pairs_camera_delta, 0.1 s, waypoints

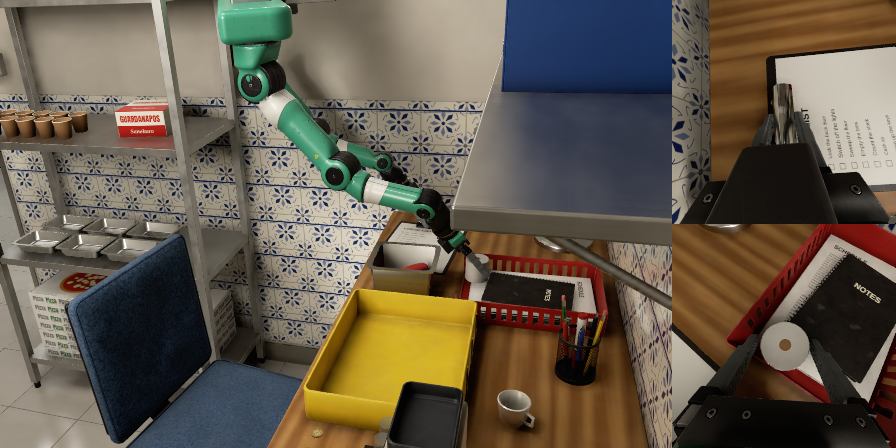R 376 111 1642, 62 66 43, 22 39 -90, 76. L 297 -7 2015, 60 79 10, -38 40 -83, 30. Base. Camera 854, -5 -91 -41

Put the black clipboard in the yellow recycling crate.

R: position x=-3 y=-6 z=-3 rotation rx=+0.3 ry=-0.4 rz=+0.0 | L: position x=-1 y=+1 z=+1 rotation rx=+0.1 ry=-0.1 rz=+0.1 grip=-30 | base forward=+0 left=+0 turn_left=+0.0
